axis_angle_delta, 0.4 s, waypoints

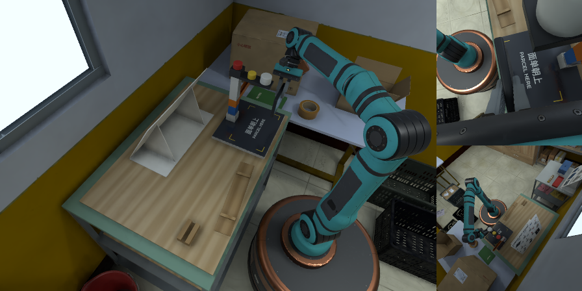R 416 -304 221, 0 51 -86, 100 -1 -1, 14. Base. Camera 297 618 959, 25 -58 -78, -90 -43 4

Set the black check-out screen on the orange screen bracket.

position: 15.6 -5.6 2.7; rotation: -0.45 -0.69 -0.57 0.5; gripper: 0.0
base: 0.0 0.0 0.0
